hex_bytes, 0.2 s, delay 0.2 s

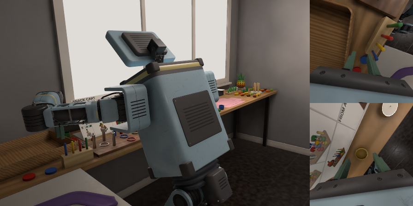R 80 521 1665, 0 100 0, 99 0 -11, 67. L -526 430 1174, 1 100 1, 77 0 -64, 33. Base. Camera 584, -1 22 97, 100 4 0

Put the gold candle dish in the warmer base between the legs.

7F08018ED818813800638800800800800800800B2C800800800
